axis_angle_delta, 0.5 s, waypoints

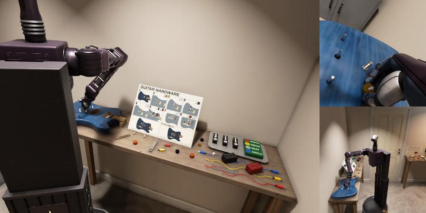R 469 -50 66, 1 1 -100, 82 57 1, 13, tips 10 24 104, 20 50 105, 5 50 105, -8 35 48, -18 35 43. Base. Camera -672 -279 657, 87 -21 -44, -20 -98 7

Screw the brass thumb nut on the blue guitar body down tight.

position: 0.0 0.0 -0.1; rotation: 0.00 0.01 -1.00 62.2; gripper: 0.0; thumb: 0.6 1.4 -0.3; index: -0.1 -0.5 -0.2; middle: 0.0 -0.4 -0.1; ring: 0.0 0.1 -0.1; little: 0.0 0.0 0.0
base: 0.0 0.0 0.0
